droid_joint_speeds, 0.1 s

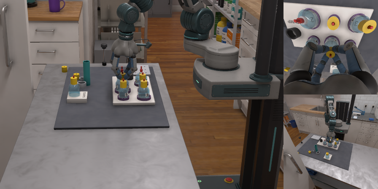R joints 58 -89 20 113 8 45 -24, 478 14 103, 8 -7 -99, 66 76 -1, 20, tips 0 -19 155, 19 0 156, 0 19 156, -19 0 156. Torso joints 589. Camera 539 1809 743, -7 -92 -38, -100 7 2

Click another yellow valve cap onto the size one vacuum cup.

[0.00, 0.00, 0.05, 0.02, -0.01, -0.07, 0.01, 0.97, 0.000, -0.045, 0.027, 0.058, 0.000, 0.056, 0.010, 0.057, 0.049, -0.064, 0.000, 0.061, 0.001]
